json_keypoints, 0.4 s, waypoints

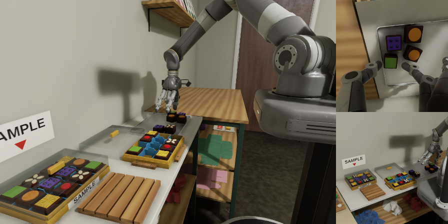R 552 -324 62, 1 4 -100, 12 99 4, 52, tips 0 -39 176, 30 124 157, 0 36 178, -30 125 157. Camera 241 657 336, 31 -91 -28, -95 -32 0
{"arm": {"points": [551.4, -328.5, 181.7, 547.8, -359.5, 60.4, 556.6, -288.6, 63.1], "thumb": [0.0, -38.5, 176.1], "index": [30.3, 124.5, 156.6], "middle": [0.0, 36.3, 178.3], "ring": [-30.3, 124.6, 157.0]}}

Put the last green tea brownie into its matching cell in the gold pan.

{"arm": {"points": [551.7, -329.0, 179.1, 548.2, -359.8, 58.0, 557.4, -290.1, 60.4], "thumb": [0.0, -36.4, 176.1], "index": [30.3, 124.2, 156.6], "middle": [0.0, 34.2, 178.3], "ring": [-30.3, 124.9, 156.7]}}
